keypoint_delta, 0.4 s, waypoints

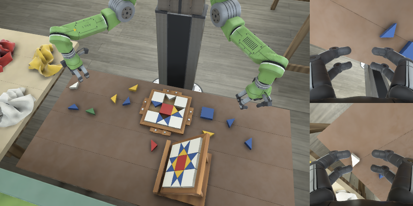R -424 834 716, 0 100 -1, 66 -1 -75, 40, tips 18 -28 131, 18 28 130, -18 28 131, -18 -28 131. L 393 832 515, 0 100 -1, -99 0 -12, 39, tips 18 27 131, 18 -28 131, -18 -28 130, -18 28 131. Base. Camera 914, -4 84 54, 100 4 0

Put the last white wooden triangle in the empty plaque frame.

R502501493502499498497500505t500500501i500500500m500500500r500500500 L502504493495500501504500503t500500500i500500500m500500500r500500500 B500500500
